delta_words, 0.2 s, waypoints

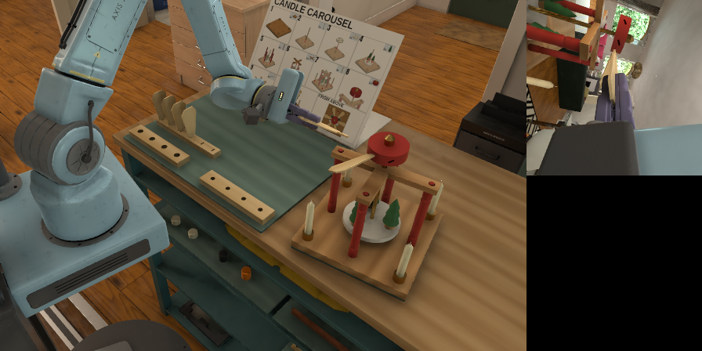R 99 482 721, 83 8 -55, 31 -89 34, 2. Base. Camera 710, 1 65 76, 100 -1 0

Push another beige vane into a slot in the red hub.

R right 13 up 1 near 12 tipnear 4 ccw 1 tipright 3 close 2 B500500500
